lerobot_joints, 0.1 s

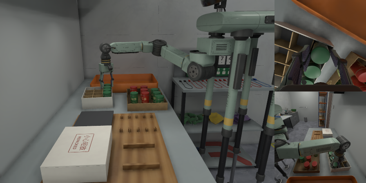R joints 62 107 -94 77 -73 90 -103, 775 -232 87, 0 0 -100, -88 -47 0, 57. Torso joints 584. Base. Camera 620 1063 440, -4 -95 -30, -100 4 -1
{"j1.pos": 62.2, "j2.pos": 106.9, "j3.pos": -94.4, "j4.pos": 77.3, "j5.pos": -72.5, "j6.pos": 89.7, "j7.pos": -103.4, "grip.pos": 48, "t1.pos": 584.3, "forward.pos": 0.0, "left.pos": 0.0, "turn_left.pos": 0.0}

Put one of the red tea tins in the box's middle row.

{"j1.pos": 62.2, "j2.pos": 107.4, "j3.pos": -93.9, "j4.pos": 77.0, "j5.pos": -72.1, "j6.pos": 90.3, "j7.pos": -103.6, "grip.pos": 48, "t1.pos": 584.4, "forward.pos": 0.0, "left.pos": 0.0, "turn_left.pos": 0.0}
